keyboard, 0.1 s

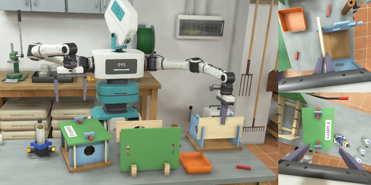R -340 481 1498, 0 100 0, -96 0 -29, 128. L 498 619 1592, -1 100 0, -17 0 98, 9. Base. Camera 1592, 1 28 96, 100 -4 0

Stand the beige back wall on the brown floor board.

L> f10 x9
